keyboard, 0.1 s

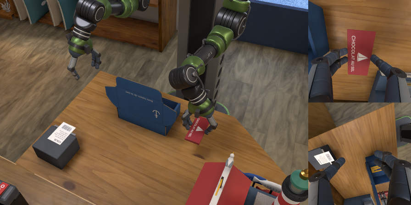R -274 794 906, 0 100 0, 67 0 74, 70, tips 0 -44 146, 12 42 147, -12 42 147. L 142 927 726, 0 100 0, 89 0 -46, 51, tips 0 34 145, 12 -35 147, -12 -35 147. Base. Camera 1014, -2 73 68, 100 2 0

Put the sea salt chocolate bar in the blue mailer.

L> a14 r2 w17 x15
